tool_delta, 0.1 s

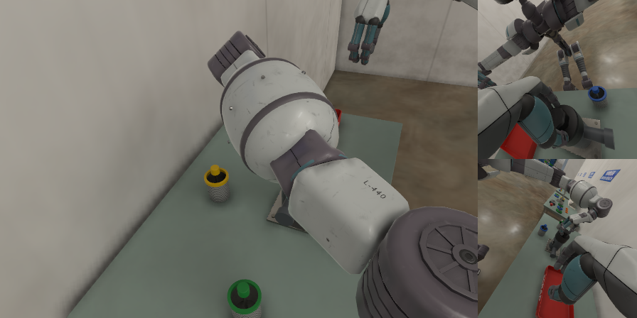R 300 404 849, 0 100 0, -57 0 -82, 40, tips 21 28 153, 30 88 155, 6 88 154. L 93 486 557, 0 100 1, -98 0 -19, 60, tips 21 -18 153, 30 -98 155, 6 -98 155. Camera 1448, -6 66 75, 100 9 0

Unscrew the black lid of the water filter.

R501500500500500500500t500500500i500500500m500500500 L500499499500502558501t500500500i500500500m500499500
